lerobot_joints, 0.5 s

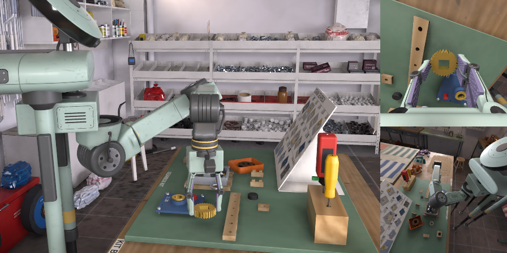R joints -26 112 70 126 61 93 -11, 480 -241 70, 0 1 -100, -100 6 0, 56. Torso joints 603. Base. Camera 269 -1188 502, 18 96 -23, 98 -18 -1
{"j1.pos": -25.6, "j2.pos": 111.6, "j3.pos": 70.5, "j4.pos": 125.6, "j5.pos": 61.2, "j6.pos": 92.6, "j7.pos": -11.0, "grip.pos": 46, "t1.pos": 603.1, "forward.pos": 0.0, "left.pos": 0.0, "turn_left.pos": 0.0}

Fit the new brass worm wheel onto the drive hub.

{"j1.pos": -36.8, "j2.pos": 114.2, "j3.pos": 61.5, "j4.pos": 124.1, "j5.pos": 53.9, "j6.pos": 97.6, "j7.pos": -16.5, "grip.pos": 39, "t1.pos": 603.2, "forward.pos": -0.1, "left.pos": 0.1, "turn_left.pos": 0.0}
